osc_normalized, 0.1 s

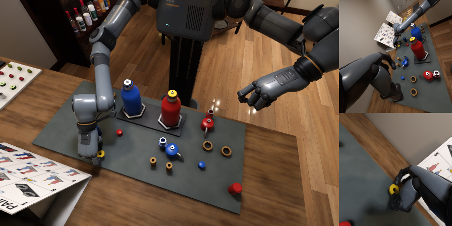R 756 -165 36, -1 0 -100, 97 25 -1, 13, tips 17 25 108, 26 65 109, 6 45 65, -13 42 58. L 539 319 308, 0 0 -100, -51 86 0, 26, tips 17 -17 108, 27 -76 109, 6 -44 75, -13 -40 66. Base. Camera 910 147 704, -54 -13 -83, -28 96 4

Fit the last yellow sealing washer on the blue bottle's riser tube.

[-0.044, 0.007, 0.063, -0.001, -0.001, 0.030, 1.00, 0.000, 0.000, 0.000, 0.000, 0.000, 0.000, 0.000, 0.000, 0.000, 0.000, 0.000, 0.000, 0.000, 0.000, 0.000, 0.000, 0.000, 0.000, 0.45, 0.000, 0.000, 0.000, 0.000, 0.000, 0.000, 0.000, 0.000, 0.000, 0.000, 0.000, 0.000, 0.000, 0.000, 0.000]
